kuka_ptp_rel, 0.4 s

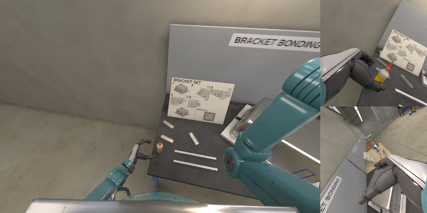R joints 35 3 3 144 -64 -107 93, 371 -445 1344, 83 -50 -24, -55 -81 -19, 96, tips 15 -12 123, 21 106 124, 4 106 125. L joints -12 17 -30 86 3 7 81, 364 59 867, 33 -87 -37, -94 -35 0, 72, tips 15 -3 125, 21 -89 125, 4 -90 125. Torso joints 456. Base. Head 1 48. Camera 106 3 1511, 67 2 -74, 3 -100 0

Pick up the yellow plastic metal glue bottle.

R: PTP_REL {A1 0.03, A2 -0.03, A3 -0.14, A4 0.06, A5 -0.15, A6 -0.06, A7 -0.06}
L: PTP_REL {A1 4.87, A2 -6.20, A3 -1.14, A4 -9.37, A5 -0.82, A6 1.95, A7 -1.86}
L: GRIP(59.6)
L: SET_thumb({thumb_x 0.1, thumb_y -3.3, thumb_z 0.0})
L: SET_index({index_x 0.0, index_y 2.8, index_z 0.0})
L: SET_middle({middle_x 0.0, middle_y 4.0, middle_z 0.0})
